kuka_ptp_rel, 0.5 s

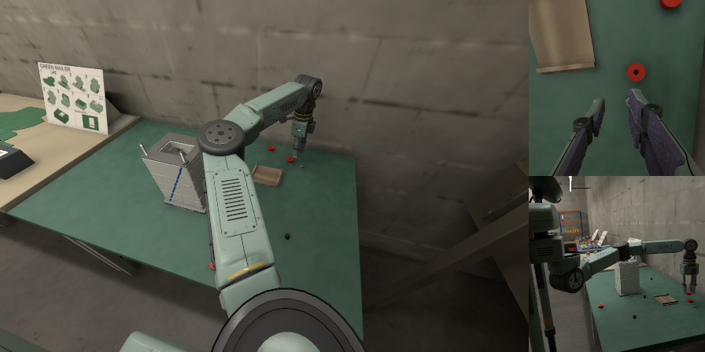R joints -40 100 92 67 79 92 -110, 855 67 95, -1 0 -100, 99 -12 -1, 30. Torso joints 599. Base. Camera 234 23 570, 67 20 -71, 28 -96 0

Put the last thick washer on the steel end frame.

PTP_REL {A1 4.97, A2 -3.36, A3 2.43, A4 -4.44, A5 2.00, A6 -2.80, A7 0.33}
